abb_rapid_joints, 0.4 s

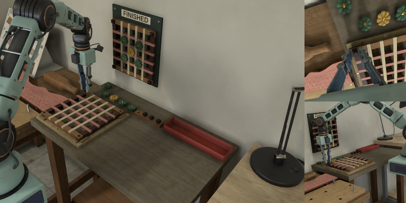R joints -23 45 7 73 -7 63 32, 561 269 60, -1 -3 -100, -1 -100 3, 23. Torso joints 320. Base. Camera -151 -636 725, 67 50 -55, 62 -78 5
MoveAbsJ [-23.4,45.0,6.9,73.5,-6.8,63.3,31.9], vmax, fine, tool0;
g_MoveTo 23.2;
Set_torso [319.9];
Set_base [0.0,0.0,0.0];

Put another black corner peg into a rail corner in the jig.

MoveAbsJ [-17.2,40.5,6.6,77.0,-6.2,63.7,25.5], vmax, fine, tool0;
g_MoveTo 22.6;
Set_base [0.2,0.2,0.0];
